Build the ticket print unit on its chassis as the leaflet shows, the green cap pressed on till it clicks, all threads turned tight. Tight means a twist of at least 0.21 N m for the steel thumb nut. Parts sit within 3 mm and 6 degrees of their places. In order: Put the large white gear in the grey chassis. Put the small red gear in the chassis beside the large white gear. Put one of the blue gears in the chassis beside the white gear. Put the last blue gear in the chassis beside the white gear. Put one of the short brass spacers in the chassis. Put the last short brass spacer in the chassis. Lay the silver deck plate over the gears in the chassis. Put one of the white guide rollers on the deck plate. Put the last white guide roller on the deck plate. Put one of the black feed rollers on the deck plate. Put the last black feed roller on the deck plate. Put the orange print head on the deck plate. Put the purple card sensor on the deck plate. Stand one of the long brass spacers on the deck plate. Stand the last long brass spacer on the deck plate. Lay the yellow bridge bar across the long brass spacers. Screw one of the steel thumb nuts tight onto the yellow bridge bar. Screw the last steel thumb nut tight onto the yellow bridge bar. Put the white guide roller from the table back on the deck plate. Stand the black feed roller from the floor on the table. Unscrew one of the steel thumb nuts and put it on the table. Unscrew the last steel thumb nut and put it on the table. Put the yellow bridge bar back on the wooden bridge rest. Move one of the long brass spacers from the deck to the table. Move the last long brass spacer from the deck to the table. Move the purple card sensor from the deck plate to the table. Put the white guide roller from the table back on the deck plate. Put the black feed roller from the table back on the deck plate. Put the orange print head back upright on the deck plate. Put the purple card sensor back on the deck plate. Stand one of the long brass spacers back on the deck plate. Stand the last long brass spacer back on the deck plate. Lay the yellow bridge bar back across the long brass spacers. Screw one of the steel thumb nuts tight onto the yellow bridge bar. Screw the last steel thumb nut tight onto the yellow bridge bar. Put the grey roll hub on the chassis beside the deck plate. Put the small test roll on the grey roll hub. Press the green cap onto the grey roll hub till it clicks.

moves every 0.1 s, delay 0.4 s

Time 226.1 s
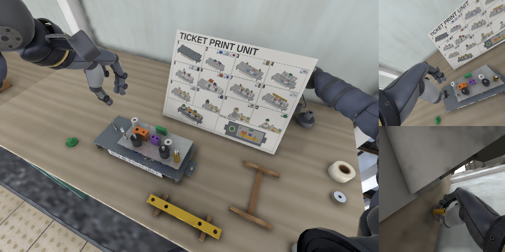C550 R564625403476579556404473496011t515534624i524559625m507561625r490540565l479539559e612576302 L457569332501600500465501406023t515472624i524435625m506434625r490460566l478461559e390568279 E486550

R502479497i498491497r500500497l500500498 L478489492500497500500
R504475495 L463496487500495500500
R506470494r500501498l500501498 L454505484500493500500
R508465493 L451510484500491500500
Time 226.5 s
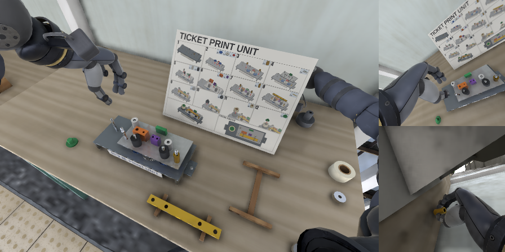C550 R564624403475579556404473496009t515536624i524559625m505560624r490540561l480539555e612575302 L456568331500600500465500406023t515472624i524435625m506434625r490460566l478461559e390567279 E486550

R508464493 L452513484500491500500
R509465494r499501499l500501499 L453513484500491500500
R508465494e502485502 L453514484500490501500
R507465493 L454515485500490501500
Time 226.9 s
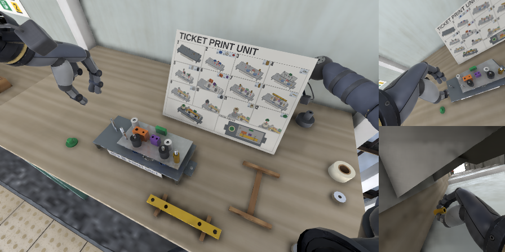C550 R565614402476579556404473496009t515536624i524559625m505560624r491540558l479539553e615571300 L443566327501600500471501404023t515472624i524435625m506434625r490460566l479461559e381567270 E486550

R505464493r500501499l500501499 L457517486499493500500
R502464492 L463518487499495500500
R498462492 L475518491
R495460491 L487516495
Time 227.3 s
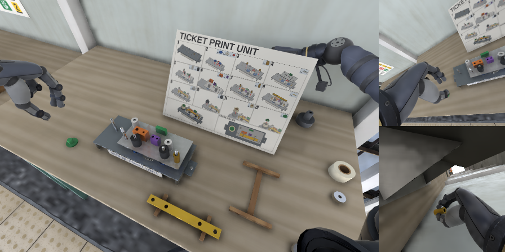C550 R569598400476579556404473496009t515536624i524558625m505560624r490541557l479541551e619564298 L422571321500600501485501401023t515472624i524435625m506434625r490460566l478461559e371570251 E486550

R489455490 L496510498
R484452488
R477452485e494486510
R471455483e493486511 L500500498
